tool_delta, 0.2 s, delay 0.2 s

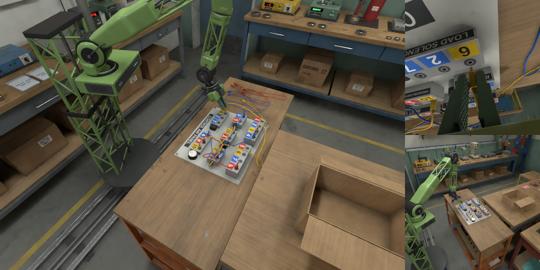R 132 826 982, 47 83 -30, 53 0 85, 13. Base. Camera 883, 0 73 68, 100 0 0

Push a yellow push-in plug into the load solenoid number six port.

R504499507500500500487 B500500500
